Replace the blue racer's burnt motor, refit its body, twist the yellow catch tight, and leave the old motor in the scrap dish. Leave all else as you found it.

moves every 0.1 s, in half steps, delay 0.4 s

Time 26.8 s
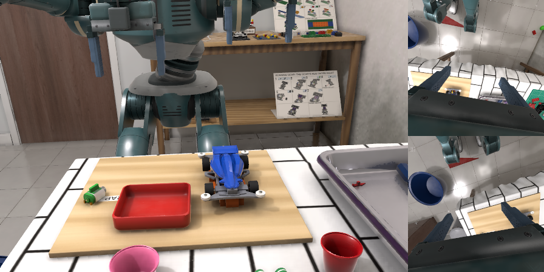C521 R466528415500600500600500495110e394483435 L531516433500600500600500496110e595473469

hold
B502502504
B508509516
B515518531
B522526544
B526531553
B528533558
B527533557
B525529551
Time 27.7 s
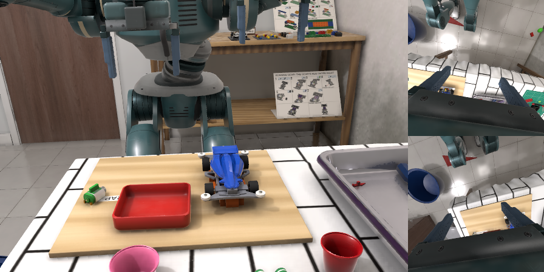C521 R473528412500600500600500500110e401483429 L538516432501600500600499500110e601473471

B519523540
B512514526
B505506511
hold
hold
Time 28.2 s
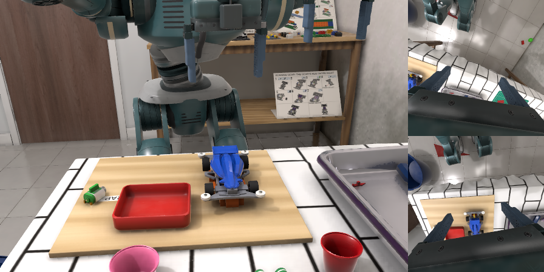C521 R514528400500600501598500521110e436483403 L573516433500600500598500521110e624473483

hold
hold
R500500500500502500460 L497502499500500500486
R499502498500514500460 L487508494494502499500
R497504495500530500460 L473518489487502499500
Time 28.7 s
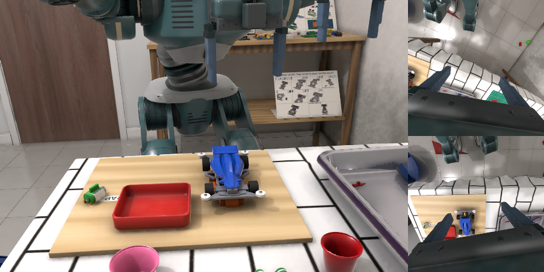C521 R520528399500600500597500524110e445483398 L578516434500600500597500524110e629473487

R493506490500554500460 L451532480479504497500
R492510488500572500460 L429544473472506497500
R491510487500580500460 L413552467466508496500
R491512487500584500460 L406556464462510497500e466484424
R491510487499586498460 L404558463459510496500e452484410
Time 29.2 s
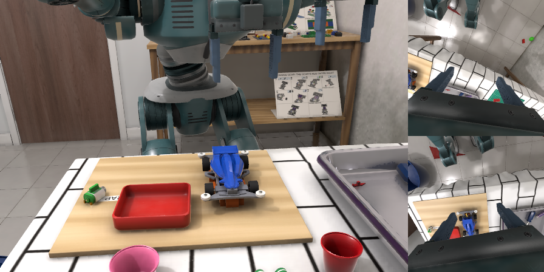C521 R519529398500600500600500509087e445483398 L574519433501600494597500523096e629473486

R489510488499586498461 L403558466459510496500e437492395
R489510488500586500500 L403558466462510497500e421506385
R491510487500586500500 L403556466462510497500
R491512487500586500500 L404556463460508498500
R491512487500584500500 L405554465460508498500
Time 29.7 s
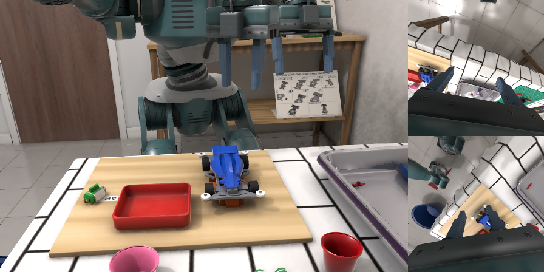C521 R517532395500600500580500440042e443483398 L552533423505593463599501516096e621470468

R491512487500586500500 L409550467462508497500
R491510487500586500500 L418544471466508496500
R491510489500586500500e489490502 L438534479474506498500
R491510489500586500500e489492502 L460522486483504499500
R492510488499584498500 L481510493490502499500
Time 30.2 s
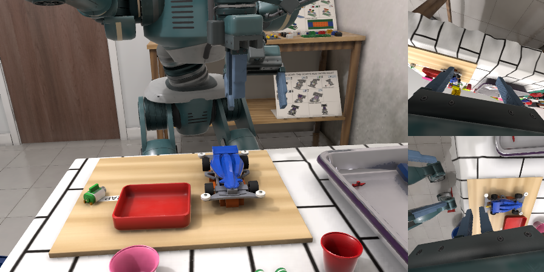C521 R515534391500600500516500401016e440483399 L527547414504574433600501507096e596476439

R492510488499584498500
R493510490500586500500
R494510492500586500500
R494512492500586500500
R493512493500584500500
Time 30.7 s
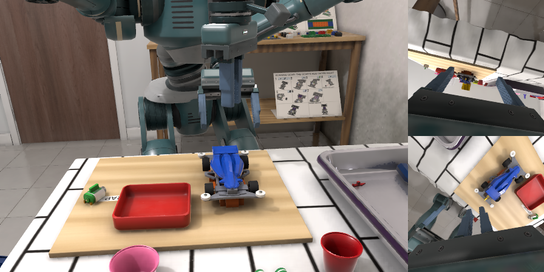C521 R512537388500600500442500418016e438482399 L515553410503561421600500503096e576486428

R492520488500570500500
R491528487500550500500
R492532488500526500500
R496530493
R498520497
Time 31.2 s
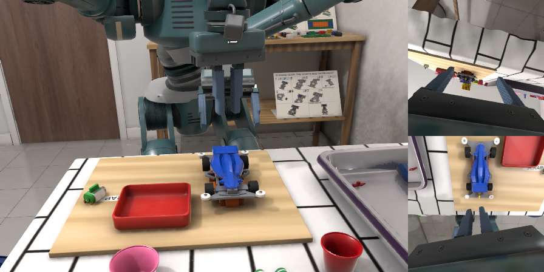C521 R511540386500600500404500474016e437482399 L515553410503561421600500503096e576486428

R500506500500500500500
R500500500
hold
hold
R498512501502500499497
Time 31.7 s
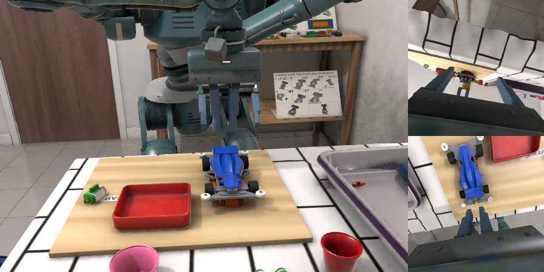C521 R509547384500600500400500496016e436486399 L515553410503561421600500503096e576486428

R497524502
R496532501
R497528499
R500524500
R500518500
R500510500
R500504500
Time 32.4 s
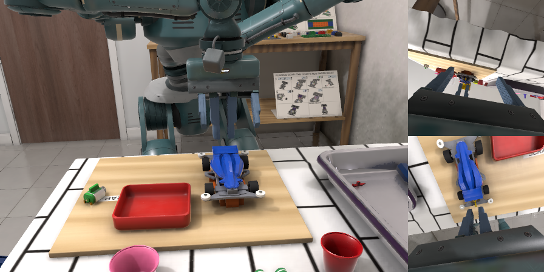C521 R508551384500600501400500497013e435488399 L515553410503561421600500503096e576486428

hold
R500500500503500501487
hold
hold
hold
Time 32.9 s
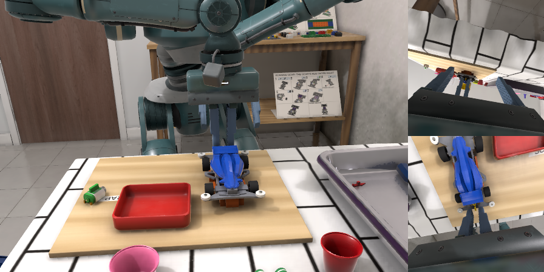C521 R508555384500600501400500497013e435490398 L515553410503561421600500503096e576486428

hold
hold
R498500501500486500500
R496500501498470501500e494490502
R492500498500450500500
R489500498500432500500
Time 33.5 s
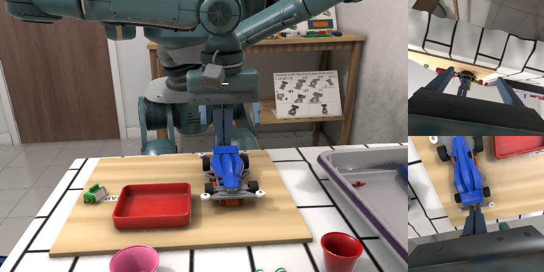C521 R508555384500600502400500497002e435490398 L515553410503561421600500503096e576486428

R489500495500424500500
R488500493500424500500
R491500494500440500500
R494500494500458500500
R498500497500476500500
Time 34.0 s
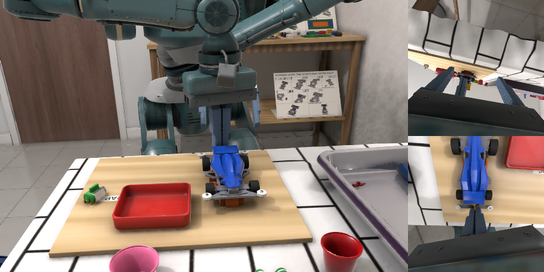C521 R507555384499600501406500465002e434489399 L515553410503561421600500503096e576486428

hold
hold
hold
R500500500500502500510
R500500500500500500506
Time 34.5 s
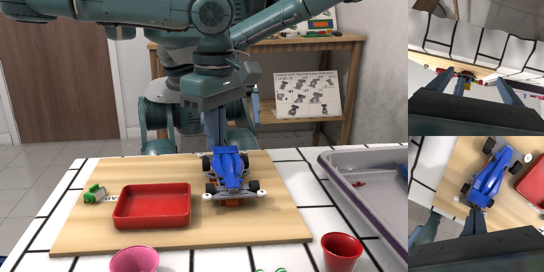C521 R505555383499600501432500426002e433490399 L515553410503561421600500503096e576486428

R497498502
R491494508
R489488512500494500500
R493480512500480500500
R499480506500454500512
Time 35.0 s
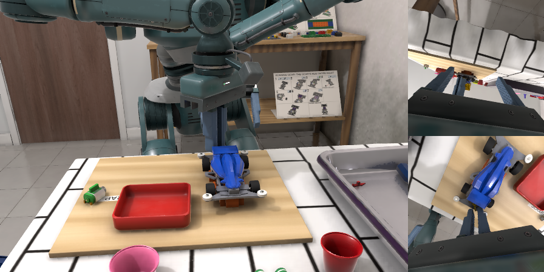C521 R505555383499600501433500425009e433490399 L515553410503561421600500503096e576486428

R502488503500424500500
R506498501500406500500
R508502502500400500500e504498499
R510502501502398499500
R510500501502398499500
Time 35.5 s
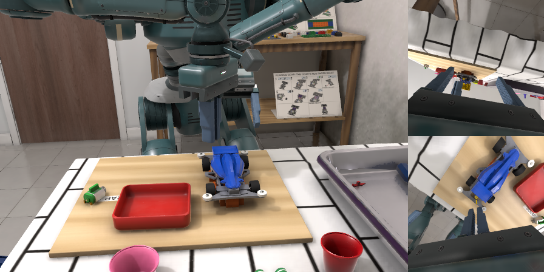C521 R503551385499600501452500412011e431488399 L515553410503561421600500503096e576486428

R510500501502398499500
R510500501499398498500
R510500501499398498500
R508500502502398499500
R508500502502400499500e509496499
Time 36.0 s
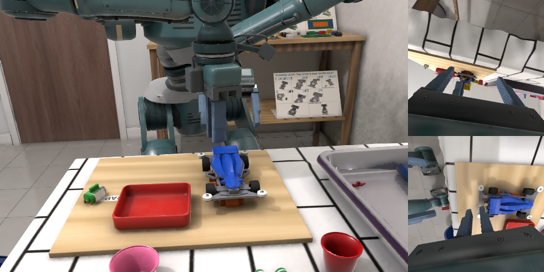C521 R505551385499600501538501408017e432489399 L515553410503561421600500503096e576486428

R508500502500404500500
R507500500500420500500
R506500501500442500500
R503500501500466500500
R501500502500484500500
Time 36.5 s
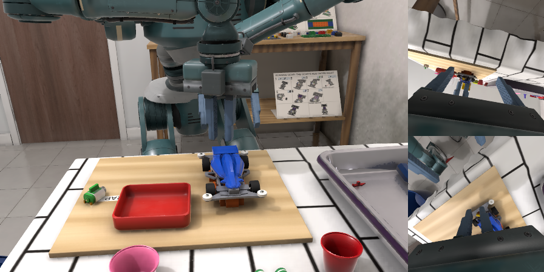C521 R508551385500600501596500473017e434490398 L515553410503561421600500503096e576486428

hold
hold
R500500500
hold
hold
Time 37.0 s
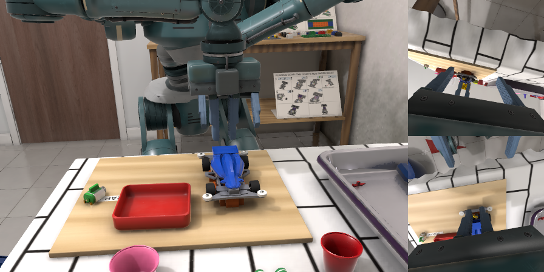C521 R509551385500600501599500511017e435490398 L515553410503561421600500503096e576486428

R500508500500498500500
R499514503502496499500
R498516501502496499500
R498512497
R499508491
R498504487
R497500485
R497500485
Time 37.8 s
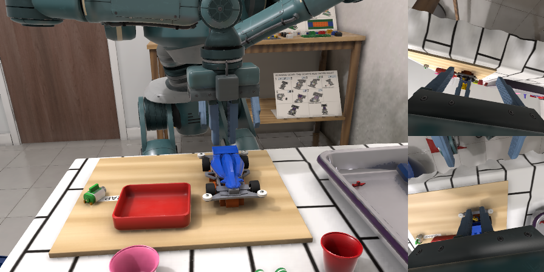C521 R509554386500600502599500513017e435491398 L515553410503561421600500503096e576486428

R496500491
R494500494
R491500497
R491500497
R492500498
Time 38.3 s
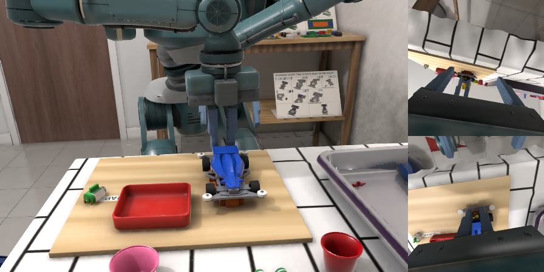C521 R508554382500600502599500512017e435492398 L515553410503561421600500503096e576486428

R493500497
R498500497
R499500496
R501500497
hold
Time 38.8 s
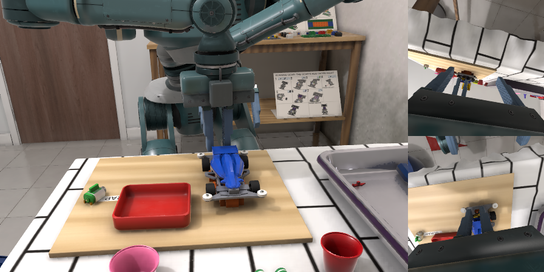C521 R506554382500600501599500512017e433492398 L515553410503561421600500503096e576486428

hold
R500500500500500500483
hold
hold
hold
hold
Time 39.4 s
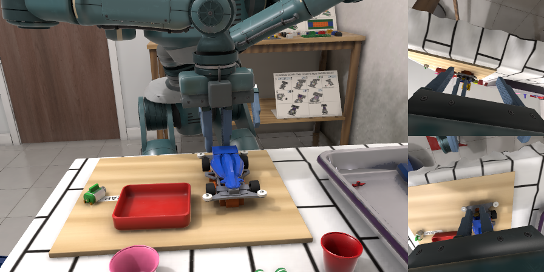C521 R506554381500600501599500512017e433492399 L515553410503561421600500503096e576486428

hold
R500498500500496500500
R500498500500494500500
hold
R500498500500498500500
R500496500
hold
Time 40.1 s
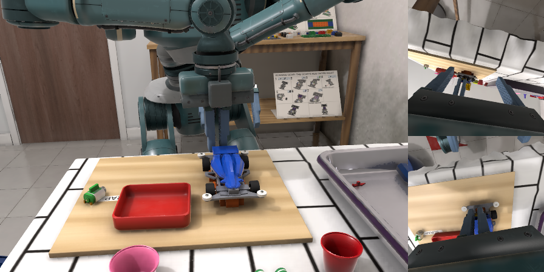C521 R506554381500600501599500513009e433492399 L515553410503561421600500503096e576486428

R500498500
hold
hold
R499496503
R494494506
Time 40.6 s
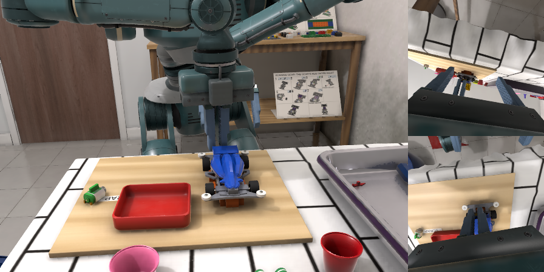C521 R506554381500600501599500516009e433492399 L515553410503561421600500503096e576486428

R479496509
R462498508498502501500
R442500510
R432502509499504498500
R441512508
R459522508500502500500
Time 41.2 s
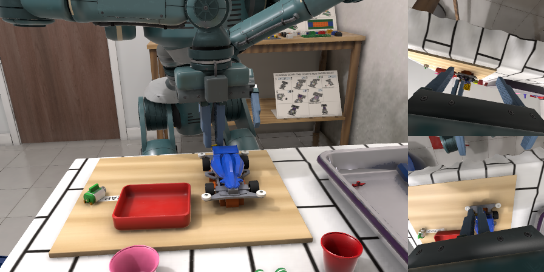C521 R503553382500600501599500516009e431491399 L516553410503561421600500503096e576486428

R479532504
R493536500
R499536498
R500530500
R500516500
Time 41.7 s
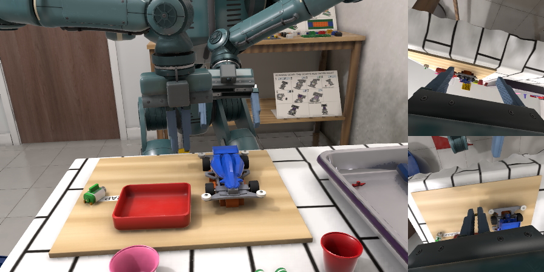C521 R490555384501600500599499513009e417492403 L515553410503561421600500503096e576486428

R501506502500500500510
R500500500500500500506
R500500500
hold
hold
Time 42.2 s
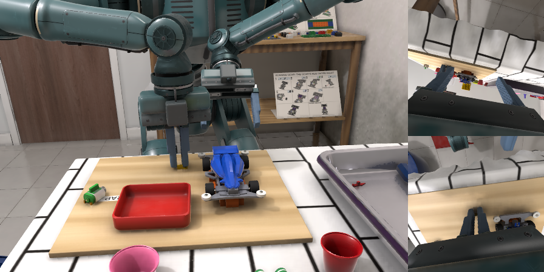C521 R489563385500600500599500513009e417496403 L515553410503561421600500503096e576486428

hold
R500486500
R500468500 L501500497
R502444499 L498498487
R508432497e504460499 L496498472
R535438484506504501500e536466488 L491494451500498500500
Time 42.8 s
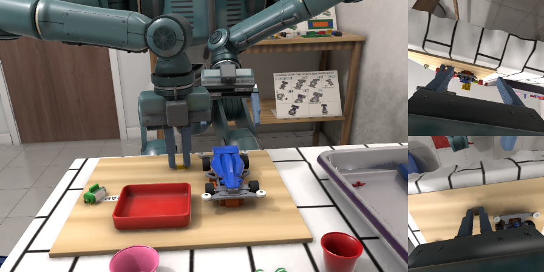C521 R489563385500600500599500513015e417496403 L515553410503561421600500503096e576486428

R562458471514508503533 L490494435
R578482465518510502500 L488492421
R574496467518508502500 L487492420
R557500474513506501500 L486490421500498500500
R537502483507504500500 L488494428
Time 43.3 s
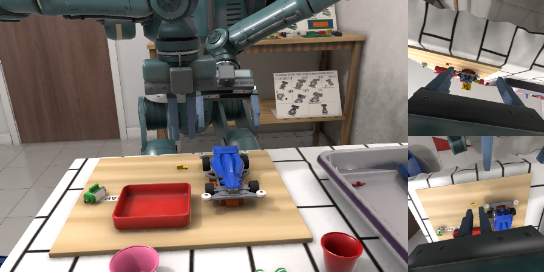C521 R494548382500600503599500511015e419489402 L514553402503561421600500504096e576485429

R518502491 L491494443
R505502497500502500500 L493496464
R500500500 L495496482
hold
hold
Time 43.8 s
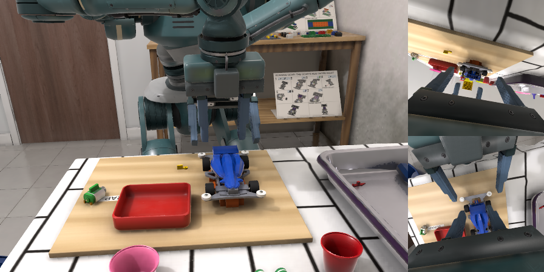C521 R508547376499599515600500505048e439490398 L511551383504562422600500506096e575483429

hold
hold
R500508500 L502510492500500500496
R500516500 L502518484
R500522500498502501500 L501522480
R501518502 L501522480500502500500
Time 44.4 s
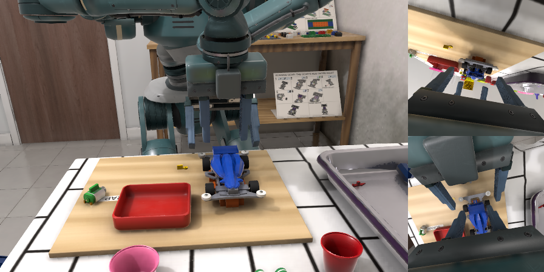C521 R508547375499599515600500505048e440490398 L511550379504562422600500505096e575483429

R501516502 L501522480
R500514500 L501520483499502498500
L499512491
hold
hold
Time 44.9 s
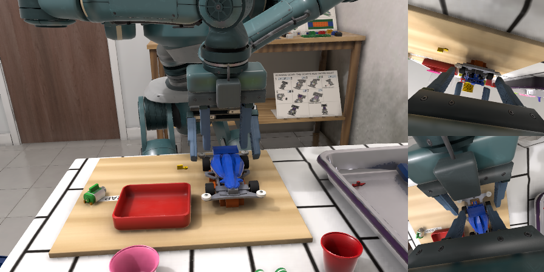C521 R508551376499599514600500504048e440492398 L511555375504562422600500505092e574486428

R500500500500500500494 L500500500500500500494
hold
R500500500500500500494
R500500500500500500494 L500500500500500500494
hold
L500500500500500500494
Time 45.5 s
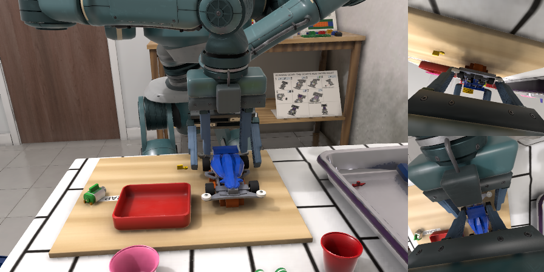C521 R508553376499599514600501504047e440493398 L511557373504561421600499504090e574488428

R500500500500500500494
L502500499500500500494
hold
L500498500500500500494
hold
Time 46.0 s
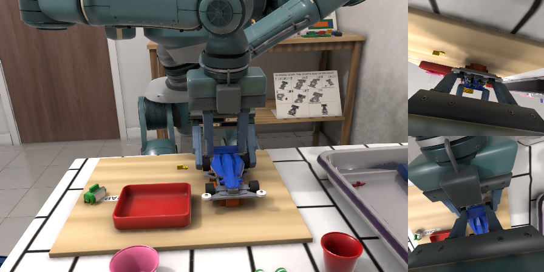C521 R508553376499599514600501504039e440493398 L511557373503561421600499504075e573488428

hold
L500502500498500501492
L500510500
L501516502
L503520501503500501500
L501524502
L501528502
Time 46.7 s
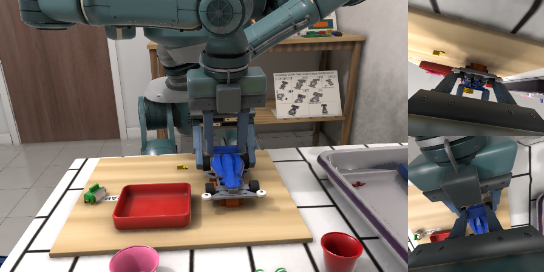C521 R508553376499599514600501504039e440493398 L511557373503561421600500504074e574488428

hold
hold
R500494500 L503530501
R500488500
R500482500
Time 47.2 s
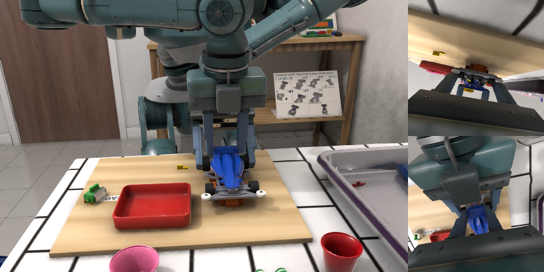C521 R508553376499599514600501504039e440493398 L511557373503559420600500504074e573488428

R500472500
R499470498
R492468496
R466472496
R436482494
R413494493
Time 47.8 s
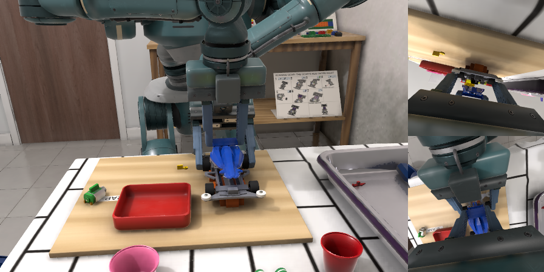C521 R508549376499599514600501504039e440491398 L511557373503559419600500504074e573489428

R403500492
R399504493
R401506496e415500530
R410508512e420496534
R420508532
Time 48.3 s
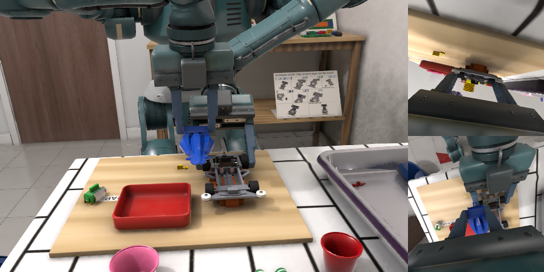C521 R497543375499599513600500504039e429489399 L511557373503559419600500504074e573489428

R448514552502500499500
R479522559
R498536547
R499544524
R500550507
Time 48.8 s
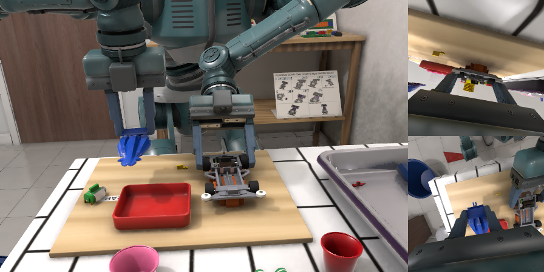C521 R471545380499599513600500504039e408489407 L511557373503559419600500504074e573489428

R501550502
R503544498
R501536497
R501522497
R501508497500500500510
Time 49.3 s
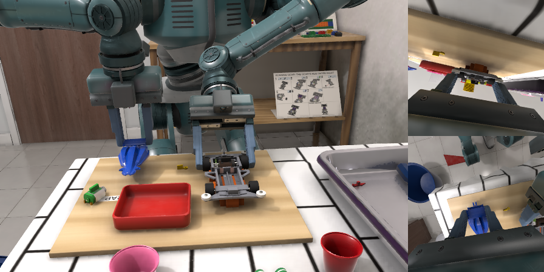C521 R470553388500599514600500504039e402493411 L511557373503559419600500504074e573489428

R499502496500500500508
hold
hold
hold
hold
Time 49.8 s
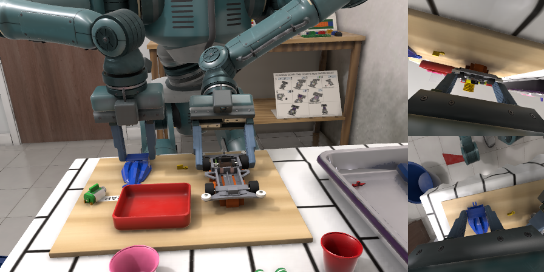C521 R470560388500599514600500504046e402496411 L511557373503559419600500504074e573489428

hold
hold
hold
R499504496
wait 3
R501486497
R499470496
R501450480
R502444460503500501480e513474491
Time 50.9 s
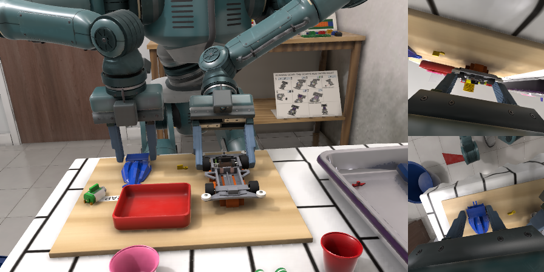C521 R470561388500599514600500504047e402496411 L511557373503559419600500504074e573489428

R511462430e536480478
R526488413504500502500e562488466 L501532502
R558506435506500501500
R589504465506500501500
R607504491
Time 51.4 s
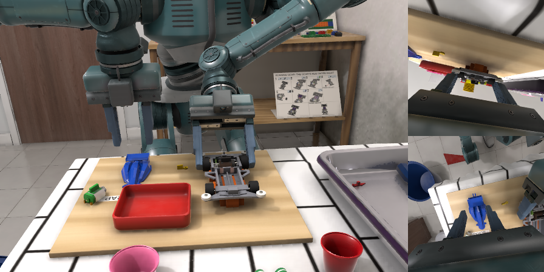C521 R470550383500599515600500504039e403492410 L511557373503559419600500504074e573488427

R609506502503500501500 L501530502
R606506504504500499500
R595504502
R572502500502500499500
R546504501
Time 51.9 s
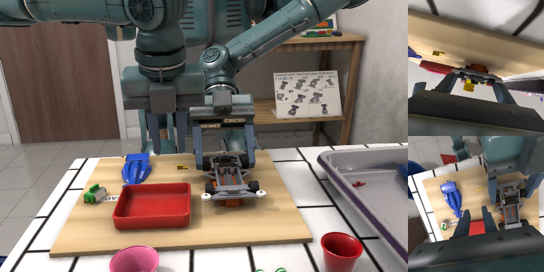C521 R489550372499598518600501504027e423492401 L511557373503559419600500504074e573489428

R522504500
hold
hold
hold
hold
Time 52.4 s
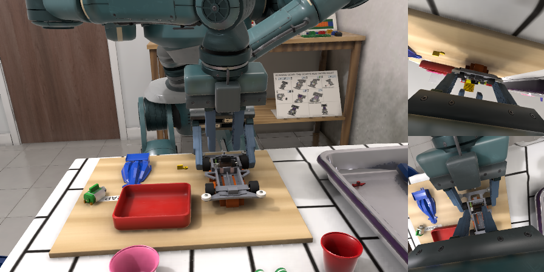C521 R508550373499598520600500504027e443493398 L511557373503559419600500504074e573489428

R499510496503500501500
R499518496
R501522497
R501520497
R501518497
R501516497
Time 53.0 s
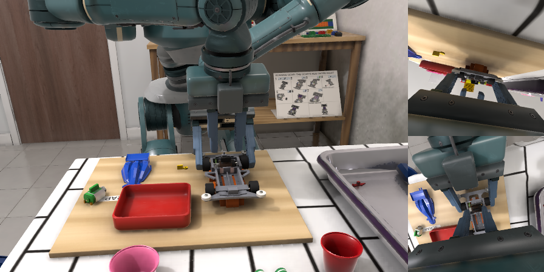C521 R509551373499598521600500504027e444493398 L511557373503559419600500504074e573489428

hold
hold
R501502497500500500473
hold
hold
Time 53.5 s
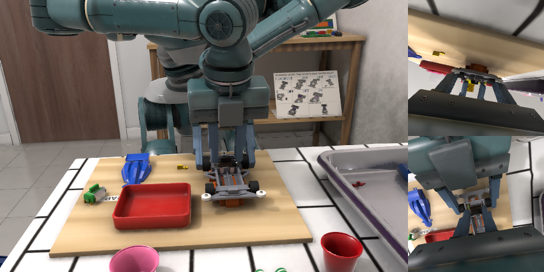C521 R509555372499598521600500504027e444495398 L511557373503559419600500504074e573489428

hold
hold
hold
hold
hold
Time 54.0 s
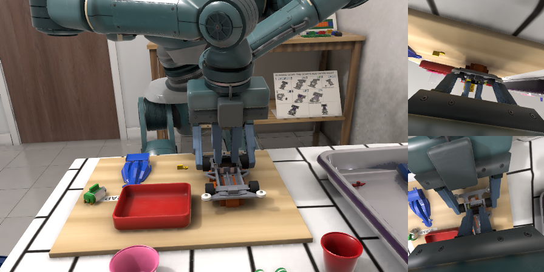C521 R508555372499598521600501504015e444495398 L511557373503559419600500504074e573489428

R502496499
R501490497
R501482497
R499472496502502499500
R491462489502510499500
R476468478501522502500
R451478458501544502500 L501532502
R431494440500566500500
R420504431502576499500e440498507
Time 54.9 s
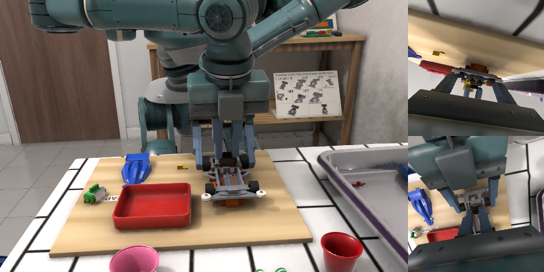C521 R509551372499598521600500503015e444494398 L511557373503559419600500504074e573489428

R419508429502576499500e447498507
R426514432500572500500
R438522443500562500500
R461530463500538500500
R484532484
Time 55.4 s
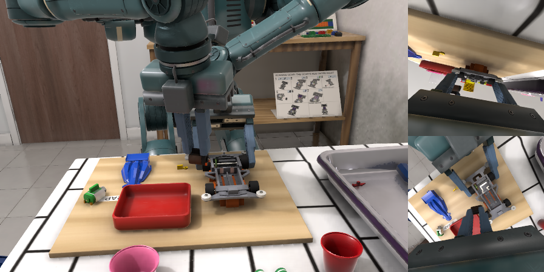C521 R495547361508598520592500461015e433492398 L511557373503559419600500504074e573489428

R497524495
R501512497
hold
R502502499501500502500
hold
